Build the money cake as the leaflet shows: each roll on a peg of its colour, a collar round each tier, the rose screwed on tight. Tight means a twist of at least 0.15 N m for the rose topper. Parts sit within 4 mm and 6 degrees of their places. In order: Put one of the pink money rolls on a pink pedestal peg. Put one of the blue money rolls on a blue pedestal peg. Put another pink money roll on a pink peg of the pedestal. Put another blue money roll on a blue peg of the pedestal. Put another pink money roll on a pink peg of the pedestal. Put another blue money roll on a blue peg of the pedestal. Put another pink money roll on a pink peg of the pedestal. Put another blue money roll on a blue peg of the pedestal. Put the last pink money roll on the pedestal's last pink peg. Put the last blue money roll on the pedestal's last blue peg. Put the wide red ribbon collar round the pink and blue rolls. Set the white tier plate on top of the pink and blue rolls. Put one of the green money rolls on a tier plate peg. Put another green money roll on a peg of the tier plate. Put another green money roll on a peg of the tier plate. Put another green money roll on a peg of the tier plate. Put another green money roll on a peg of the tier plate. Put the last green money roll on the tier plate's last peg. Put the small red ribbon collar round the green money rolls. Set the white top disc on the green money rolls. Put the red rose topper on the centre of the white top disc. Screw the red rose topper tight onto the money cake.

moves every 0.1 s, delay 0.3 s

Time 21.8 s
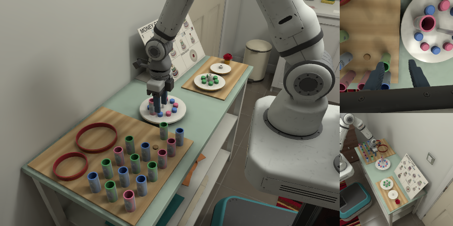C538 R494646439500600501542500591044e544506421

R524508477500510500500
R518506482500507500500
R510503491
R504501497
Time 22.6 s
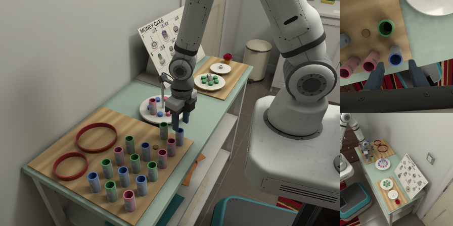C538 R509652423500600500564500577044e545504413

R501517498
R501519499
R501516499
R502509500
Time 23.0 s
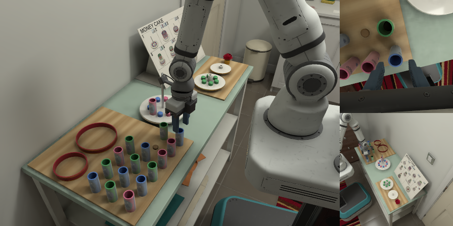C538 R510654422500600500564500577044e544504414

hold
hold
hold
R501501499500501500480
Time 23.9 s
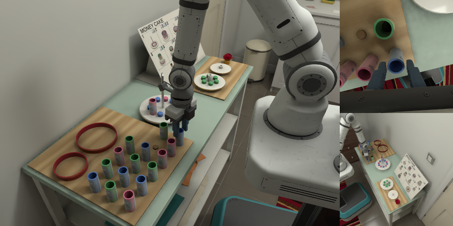C538 R509660422500600500565500576032e537509415

R502494500
R501482500
R500470502
R498462505
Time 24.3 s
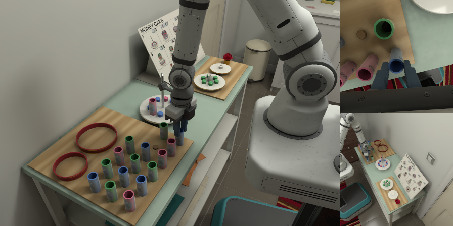C538 R509659422500600500564500576027e538509415

R493462513500499500500
R486467524
R480477534
R477487539
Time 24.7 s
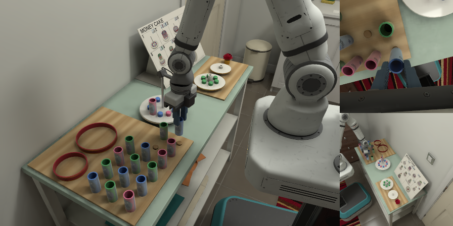C538 R508645424500600500564500577026e549501413

R476493541
R476495542
R476496542
R475496542
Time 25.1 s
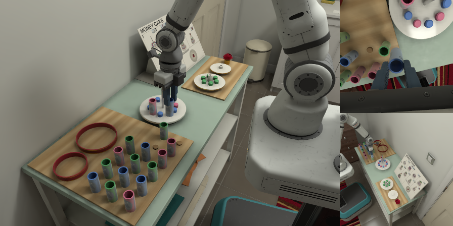C538 R499636439500600500564500577027e555499416

R476497540
R479498537500499501500
R484502530
R488508522
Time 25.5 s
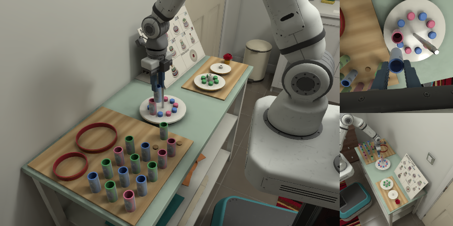C538 R488634457500600500564500577027e550503425

R493509513
R498505506
R501500501
hold
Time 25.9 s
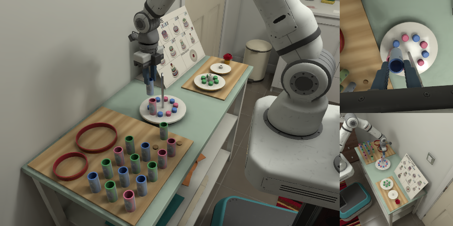C538 R481636469500600499563501578027e545509432

hold
hold
R501509499
R500518498
R500525498
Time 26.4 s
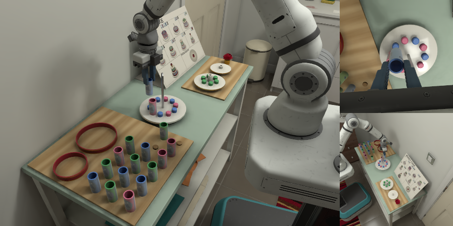C538 R480636470499600500563500578027e544510433

R501528499
R502527500
R502524500
R501519500
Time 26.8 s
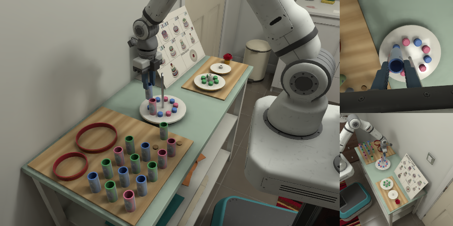C538 R480643469499600500563500578027e540513435

R502514499
R502508499
hold
hold
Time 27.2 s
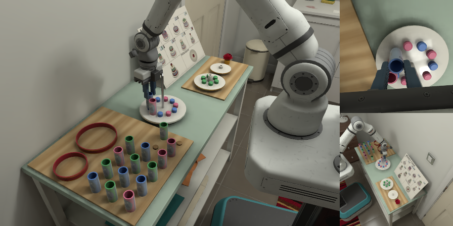C538 R480653469500600500563500578027e535519438

R501501500500500500518
hold
hold
hold
hold
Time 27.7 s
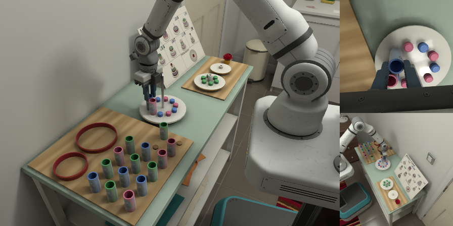C538 R480655469499600500563500577026e535520438

hold
R501492500
R501479500
R501467494500503500500
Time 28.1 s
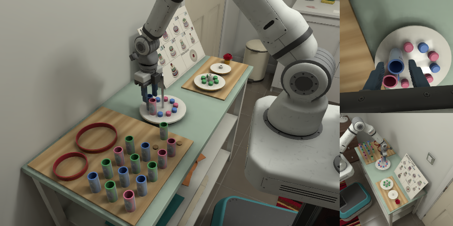C538 R480655469499600500563500577044e534520438

R501461485500509500500
R500468472500512500500
R500485458500513500500
R502501450500514500500
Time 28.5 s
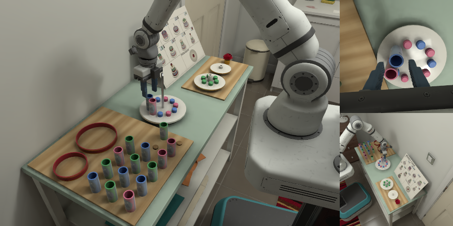C538 R480647469499600500565500576044e538515436

R507510448500514500500
R514513450500514500500
R520514451499514500500
R525514453499514500500
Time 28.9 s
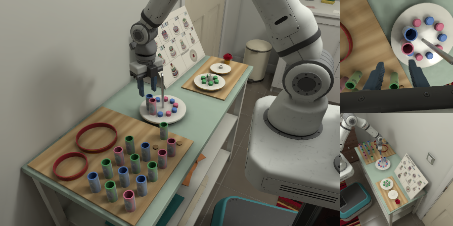C538 R480639452499600501578500562044e542508425

R528513455500514500500
R529513457500513500500
R527512460500512500500
R523510466499510500500
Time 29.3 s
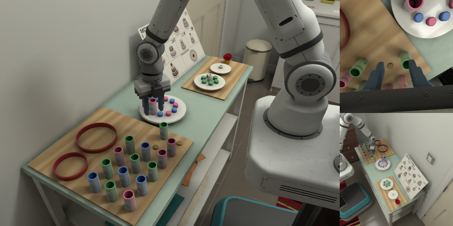C538 R487645431500600500590500544044e542506416

R519508473499507500500
R514506482500504500500
R507503492
R502501498
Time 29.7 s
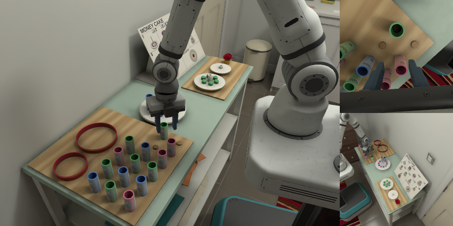C538 R498650414499600500596500528044e542505407

hold
hold
R501509499
R501518499
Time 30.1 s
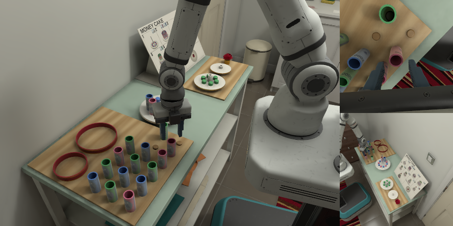C538 R502652409499600500597500524044e542505405

R501519499
R502515499
R502509499
hold
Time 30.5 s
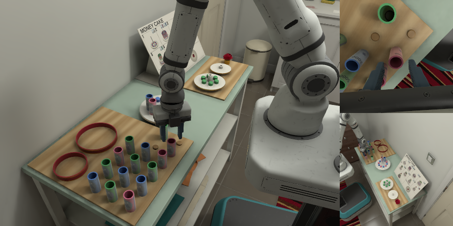C538 R502655409500600500597500524044e538507405

hold
hold
R501500500500500500480
hold
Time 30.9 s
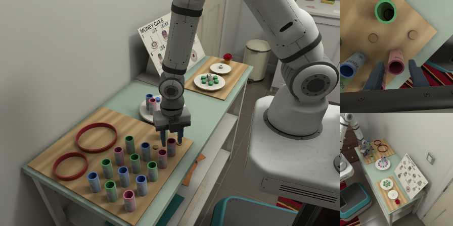C538 R502660409500600500597500525044e534510405

hold
hold
hold
hold
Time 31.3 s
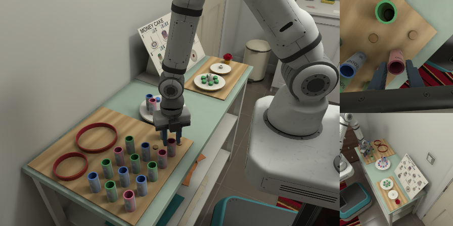C538 R502659409500600500597500525030e535510405

R502494499
R501481500
R499469504
R496462510
R489465520
